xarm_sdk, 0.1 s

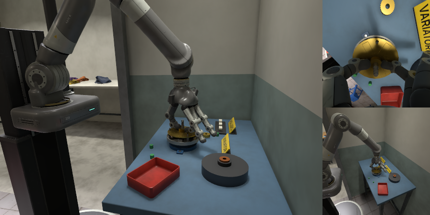R 541 176 65, 2 0 -100, 93 -36 2, 22, tips 0 -25 157, 30 119 162, 0 20 160, -30 112 167. Base. Camera 781 -529 361, -41 87 -26, 91 41 -4
arm.set_servo_cartesian([541.3, 176.0, 64.9, 178.8, -0.2, 69.0])
arm.set_gripper_position(124)
arm.move_thumb(0.0, -25.3, 157.4)
arm.move_index(30.3, 118.9, 162.1)
arm.move_middle(0.0, 20.3, 159.6)
arm.move_ring(-30.3, 112.0, 167.2)
base.move(0.0, 0.0, 0.0)

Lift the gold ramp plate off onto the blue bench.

arm.set_servo_cartesian([541.3, 176.1, 68.9, 178.8, -0.2, 68.9])
arm.set_gripper_position(41)
arm.move_thumb(0.0, -17.0, 154.0)
arm.move_index(30.3, 122.9, 158.3)
arm.move_middle(0.0, 6.3, 153.2)
arm.move_ring(-30.3, 112.7, 166.8)
